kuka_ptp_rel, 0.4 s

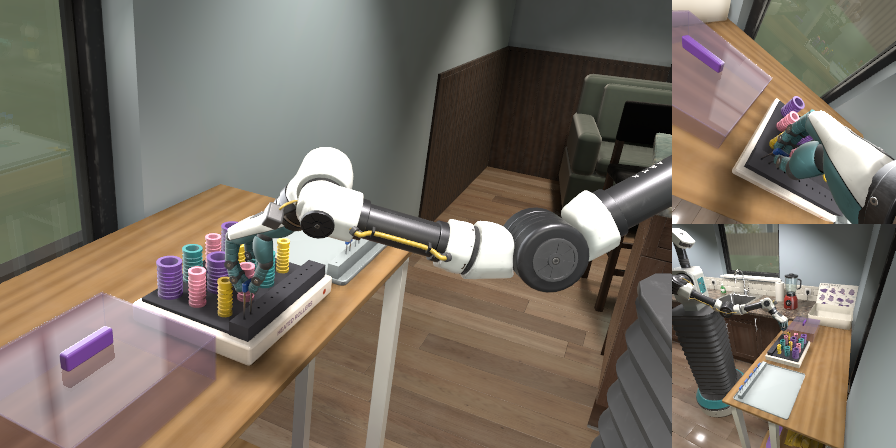R joints 49 -11 54 -25 -68 29, 688 -160 125, 4 0 -100, 94 -35 3, 3, tips 15 38 124, 24 56 126, 6 57 125, -10 42 56, -22 42 51. Torso joints 459. Base. Camera 492 659 601, 8 -91 -40, -99 -11 7

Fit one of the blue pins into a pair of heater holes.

PTP_REL {A1 -0.69, A2 0.20, A3 -1.93, A4 -0.32, A5 2.44, A6 1.00}
GRIP(0.0)
SET_thumb({thumb_x -0.3, thumb_y -7.5, thumb_z 3.5})
SET_index({index_x 0.9, index_y 3.1, index_z 1.6})
SET_middle({middle_x 0.1, middle_y 3.5, middle_z 1.5})
SET_ring({ring_x 0.4, ring_y 1.1, ring_z -0.7})
